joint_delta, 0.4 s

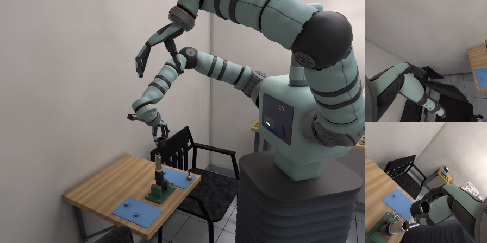R joints 115 42 -128 83 -90 111 -41, 461 -245 259, 0 0 -100, -69 -72 0, 35, tips 13 17 104, 20 64 105, 5 64 105. L joints 134 57 -86 85 134 -105 90, 478 103 613, 0 0 -100, -100 0 0, 81, tips 13 10 103, 18 -89 104, 3 -90 105. Torso joints 328. Base. Camera 546 729 722, -17 -91 -36, -98 20 -3

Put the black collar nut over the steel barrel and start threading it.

R548486493625363357356485t502520495i499490498m500491497 L500500500500500500500500 B500500500
